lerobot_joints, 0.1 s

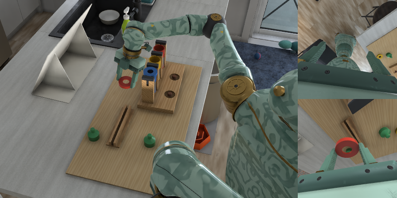R joints 70 112 -65 102 -102 91 -68, 302 -600 1110, 24 5 -97, -53 85 -8, 57. L joints 135 15 -101 81 -93 119 -156, 435 49 1297, 0 0 -100, 0 -100 0, 110. Torso joints 380. Base. Camera 599 312 1983, -28 -64 -71, -92 40 0
{"right_j1.pos": 69.7, "right_j2.pos": 112.4, "right_j3.pos": -65.3, "right_j4.pos": 102.1, "right_j5.pos": -102.4, "right_j6.pos": 90.6, "right_j7.pos": -68.3, "right_grip.pos": 52, "left_j1.pos": 135.0, "left_j2.pos": 15.2, "left_j3.pos": -100.8, "left_j4.pos": 81.2, "left_j5.pos": -92.7, "left_j6.pos": 119.3, "left_j7.pos": -155.9, "left_grip.pos": 100, "t1.pos": 380.4, "forward.pos": 0.0, "left.pos": 0.0, "turn_left.pos": 0.0}

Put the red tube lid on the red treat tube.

{"right_j1.pos": 69.8, "right_j2.pos": 117.9, "right_j3.pos": -66.0, "right_j4.pos": 99.2, "right_j5.pos": -99.7, "right_j6.pos": 92.3, "right_j7.pos": -79.2, "right_grip.pos": 41, "left_j1.pos": 135.0, "left_j2.pos": 15.1, "left_j3.pos": -100.8, "left_j4.pos": 81.1, "left_j5.pos": -92.7, "left_j6.pos": 119.3, "left_j7.pos": -155.9, "left_grip.pos": 100, "t1.pos": 380.3, "forward.pos": 0.1, "left.pos": 0.1, "turn_left.pos": 0.0}
